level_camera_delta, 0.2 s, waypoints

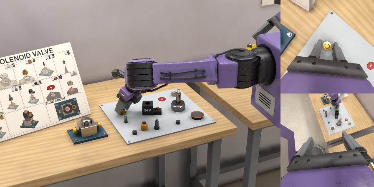R 420 609 1548, -74 67 -5, -18 -14 97, 94. L -87 909 1631, -37 88 30, 63 0 78, 38. Base. Camera 1782, -1 46 89, 100 2 0

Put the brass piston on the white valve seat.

R500500500 L500500500 B500500500
